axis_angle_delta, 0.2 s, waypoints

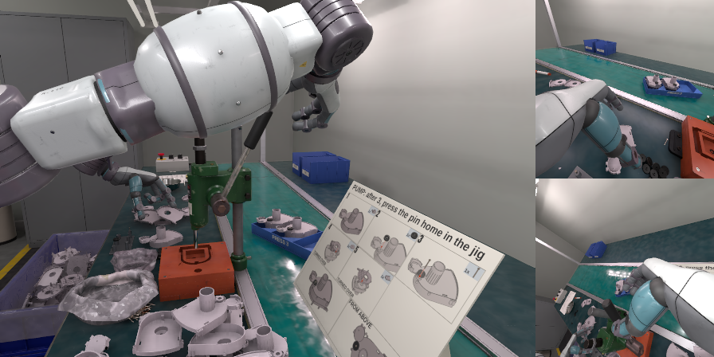R 945 -225 1201, -45 79 -42, 88 31 -36, 72, tips 21 11 153, 30 104 155, 6 104 154. L 673 209 881, 41 -43 -81, -75 -66 -3, 72, tips 21 7 153, 21 -116 155, 9 -54 93. Base. Camera 724 -904 1231, 26 94 -23, 96 -27 1

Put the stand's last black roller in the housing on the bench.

right position: 0.0 0.0 0.0; gripper: 7.2; thumb: 0.0 -0.1 0.0; index: 0.0 0.0 0.0; middle: 0.0 0.0 0.0
left position: -0.5 0.1 0.5; rotation: 0.36 0.16 -0.92 10.3; gripper: 6.0; thumb: 0.0 -1.0 0.0; index: 0.0 0.7 -0.1; middle: 0.0 0.0 0.0
base: 0.0 0.0 0.0
